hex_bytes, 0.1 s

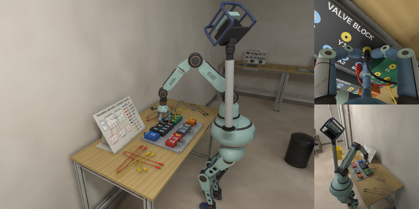R 45 773 1473, 0 100 0, 41 0 91, 22, tips 0 -19 133, 16 9 132, -16 10 133. Base. Camera 1661, 0 39 92, 100 0 0

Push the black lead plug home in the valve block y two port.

800800800800800800E3B8008418007C87EC80083C7E07FE800800800
